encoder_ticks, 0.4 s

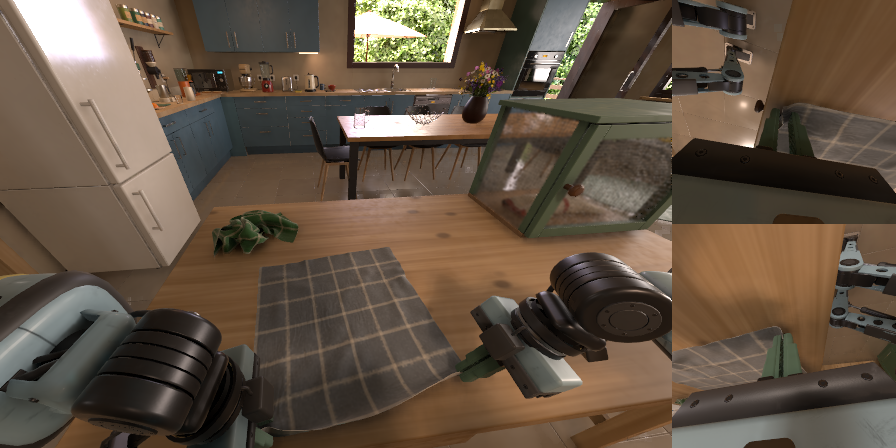R joints 111 79 -81 140 94 -68 -31, 360 -240 824, 6 39 -92, -100 1 -7, 2. L joints 127 36 -96 138 85 -74 16, 336 73 815, 1 -21 -98, 100 6 0, 14. Torso joints 298. Base. Head -8 35. Camera 234 -12 1216, 81 -11 -57, -14 -99 0
3315,2952,1132,3645,3123,1271,1692,2,3492,2453,956,3617,3016,1207,2233,14,298,0,0,2048,1956,2446

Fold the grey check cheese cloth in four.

3315,2951,1132,3644,3123,1271,1692,6,3487,2455,953,3608,3013,1209,2224,8,298,0,0,2048,1957,2447
